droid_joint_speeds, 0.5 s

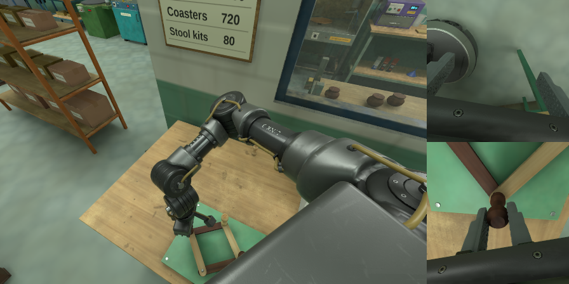R joints 76 10 -113 113 -72 -22 143, 359 -89 93, 0 0 -100, -76 65 0, 25. L joints 94 74 -122 125 -66 -15 -125, 331 450 163, 0 0 -100, 99 13 0, 110. Torso joints 889. Base. Camera 118 -42 766, 59 -36 -72, -52 -85 0

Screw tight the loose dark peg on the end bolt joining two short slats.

[0.12, -0.05, -0.18, 0.02, 0.20, 0.05, -2.05, 0.63, 0.00, 0.00, 0.00, 0.00, 0.00, 0.00, 0.00, 0.00, 0.000, 0.000, 0.000, 0.000]
